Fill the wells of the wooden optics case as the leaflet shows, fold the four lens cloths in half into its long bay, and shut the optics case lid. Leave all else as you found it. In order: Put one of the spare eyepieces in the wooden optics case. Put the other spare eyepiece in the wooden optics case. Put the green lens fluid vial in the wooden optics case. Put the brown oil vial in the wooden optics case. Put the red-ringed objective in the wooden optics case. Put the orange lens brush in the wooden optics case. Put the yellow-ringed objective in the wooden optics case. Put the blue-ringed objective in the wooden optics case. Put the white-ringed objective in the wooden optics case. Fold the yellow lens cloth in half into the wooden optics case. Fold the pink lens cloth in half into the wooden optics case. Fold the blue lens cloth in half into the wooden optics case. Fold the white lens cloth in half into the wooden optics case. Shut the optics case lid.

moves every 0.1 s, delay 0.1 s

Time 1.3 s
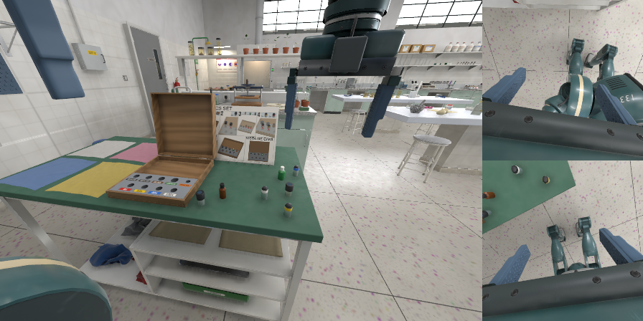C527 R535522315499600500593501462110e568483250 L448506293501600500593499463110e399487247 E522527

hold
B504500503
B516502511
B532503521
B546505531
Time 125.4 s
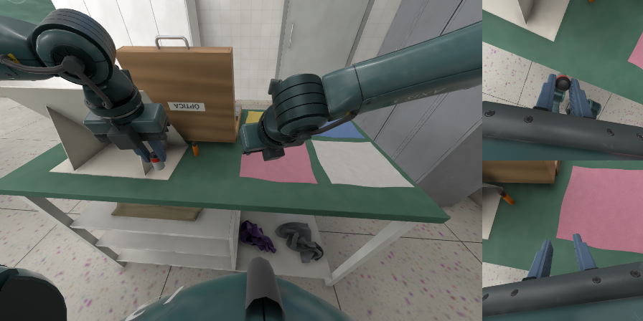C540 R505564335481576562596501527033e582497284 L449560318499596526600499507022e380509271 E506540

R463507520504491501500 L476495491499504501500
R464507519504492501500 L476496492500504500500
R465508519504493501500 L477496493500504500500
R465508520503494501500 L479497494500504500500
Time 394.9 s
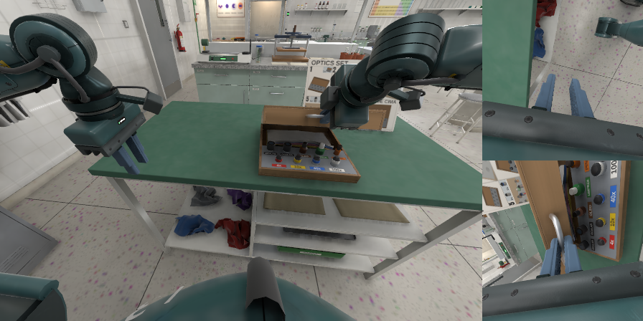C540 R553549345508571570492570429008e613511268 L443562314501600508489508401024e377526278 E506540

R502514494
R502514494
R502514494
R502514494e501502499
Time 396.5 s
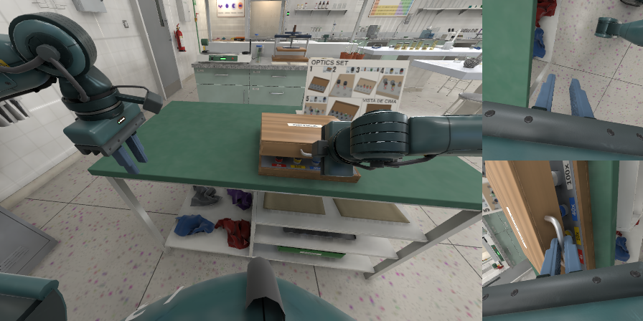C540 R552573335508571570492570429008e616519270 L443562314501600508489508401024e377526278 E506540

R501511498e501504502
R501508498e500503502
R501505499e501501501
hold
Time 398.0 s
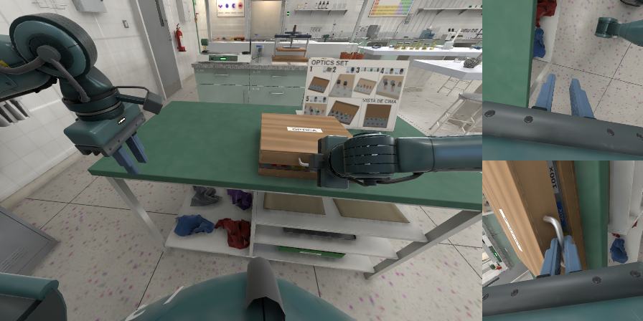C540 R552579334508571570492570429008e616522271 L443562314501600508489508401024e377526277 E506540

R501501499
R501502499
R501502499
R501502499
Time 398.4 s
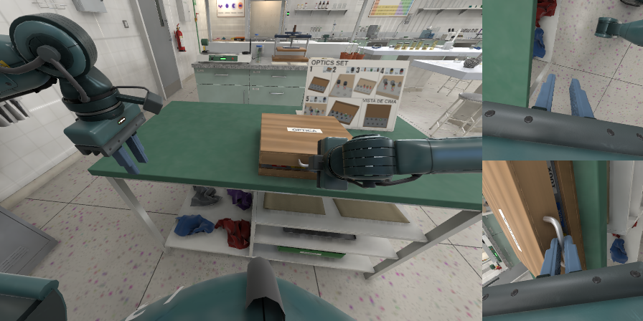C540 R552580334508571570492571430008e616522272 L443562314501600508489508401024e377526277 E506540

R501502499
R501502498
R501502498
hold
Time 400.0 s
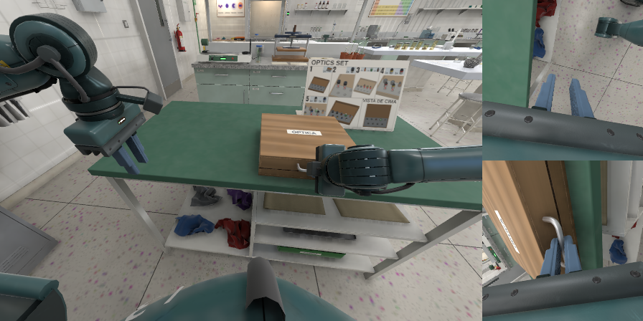C540 R552584334508571570492571430008e616524273 L443562314501600508489508401024e377526277 E506540

R501502498
R501502498
R501503498
R500499499500500500500
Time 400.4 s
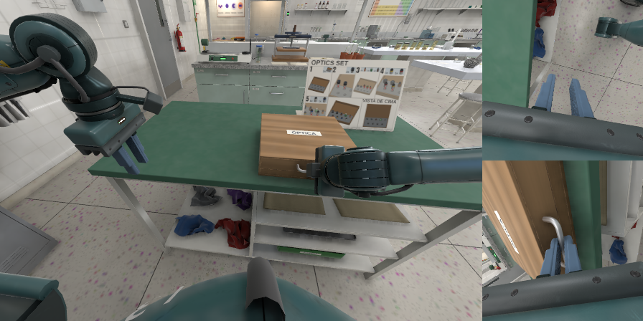C540 R552584334508570571492571430008e616525273 L443562314501600508489508401024e377526277 E506540

R500499499499500500500
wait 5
R501499499
R501500499
R501501499
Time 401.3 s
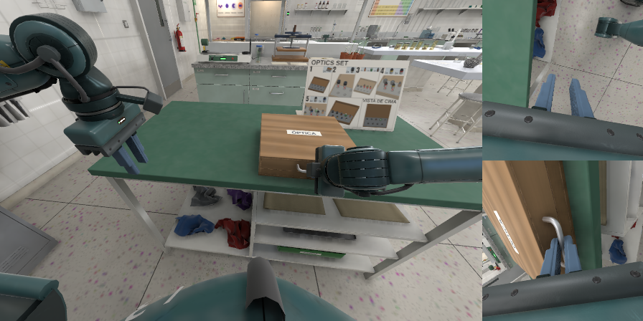C540 R552584334508571570492571430008e616525273 L443562314501600508489508401024e377526277 E506540

hold
R501502499
hold
R501503499
R501504499
hold
R500499500500500500500
R501499500499500500500
hold
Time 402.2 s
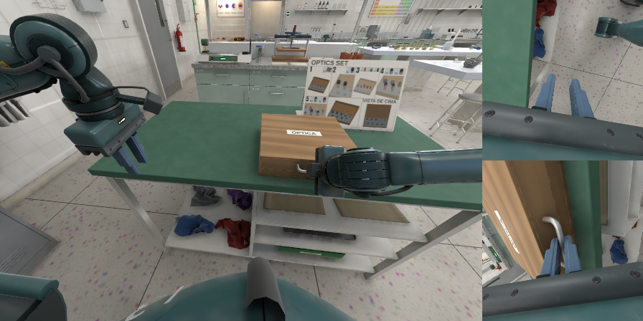C540 R551584334508571570492571430008e616525273 L443562314501600508489508401024e377526277 E506540

hold
hold
hold
R500499499
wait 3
R500500500500500500509
hold
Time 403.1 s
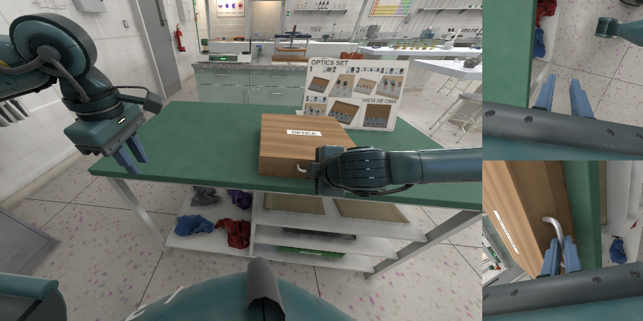C540 R552584334508571570492571430008e616525273 L443562314501600508489508401024e377526277 E506540

hold
hold
hold
hold
R500495495499500499500
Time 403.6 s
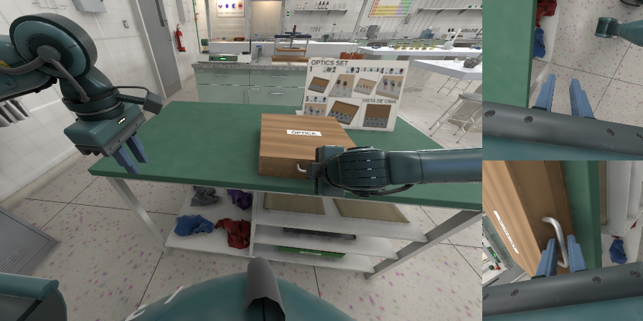C540 R552584334508571570492571430017e616525273 L443562314501600508489508401024e377526278 E506540

R500490490
R499487488
R498488489
R499492493
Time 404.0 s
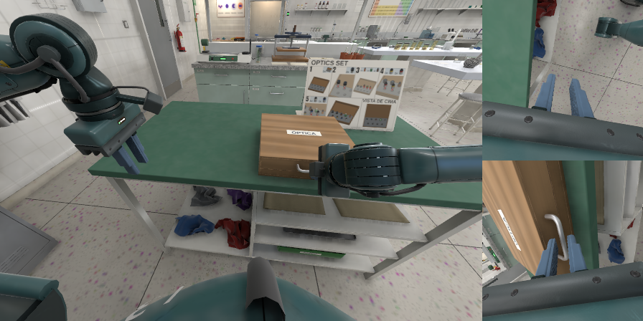C540 R551580329508571570493570429017e616523271 L443562314501600508489508401024e377526278 E506540

hold
hold
hold
R501496496501499500540
R502491492501499501540
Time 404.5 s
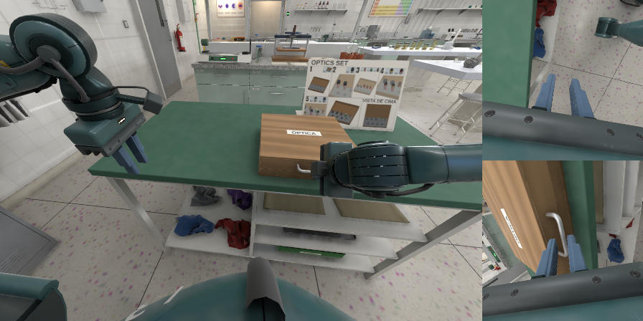C540 R551579328508571570493570429020e617522270 L443562314501600508489508401024e377526277 E506540

R506484489501500501540
R509479488
R513477491499500500500
R516477494498500500500
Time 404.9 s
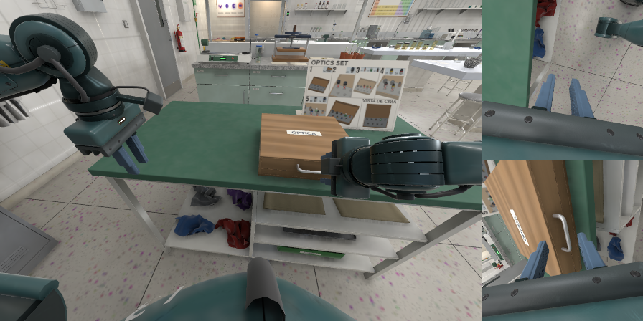C540 R555571323507571570492571430056e621521262 L443562314501600508489508401024e377526278 E506540

R519478496496500500500
R520479496495500500500e510497475
R521480496493500501500
R521482496493501501500
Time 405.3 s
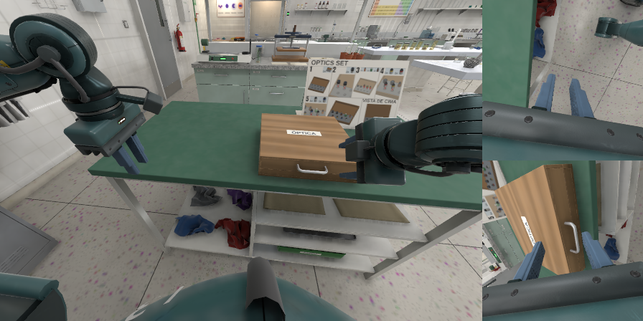C540 R563562321507576565492565425060e626520252 L443562314501600508489508401024e377526278 E506540

R520485496493500501500
R517488497494500500500
R513492498495500500500
R509494499496500500500
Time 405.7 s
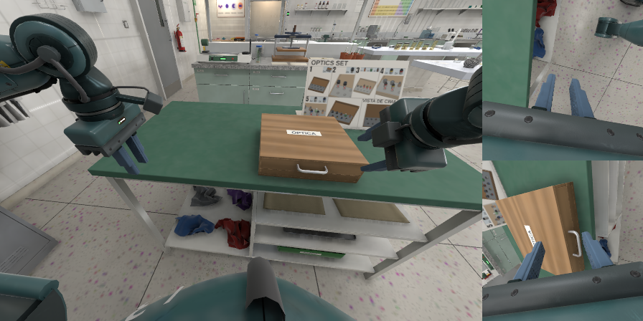C540 R570557320506581558491558419060e628521246 L443562314501600508489508401024e377526278 E506540

hold
hold
hold
hold
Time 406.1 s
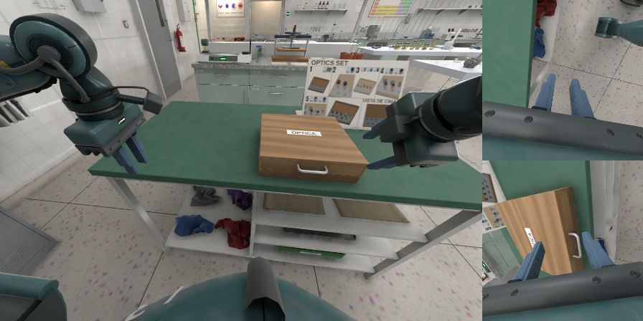C540 R571556320506582556491557418060e628522246 L443562314501600508489508401024e377526277 E506540

hold
hold
hold
hold
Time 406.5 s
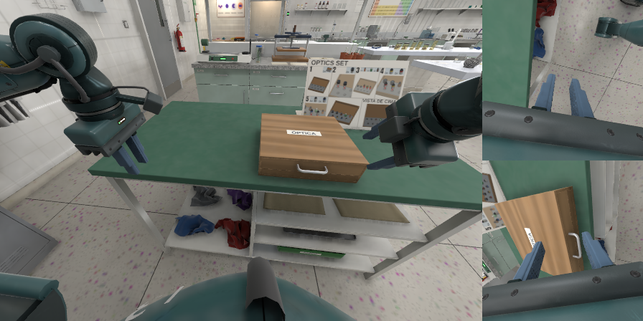C540 R571556320506582556491557418060e628521246 L443562314501600508489508401024e377526278 E506540

hold
hold
hold
hold
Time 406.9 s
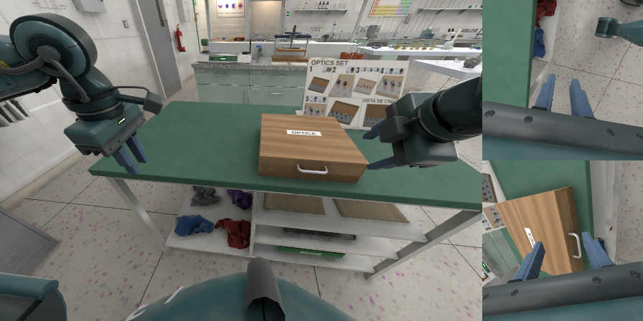C540 R571556320506582556491557418060e628521246 L443562314501600508489508401024e377526278 E506540

done
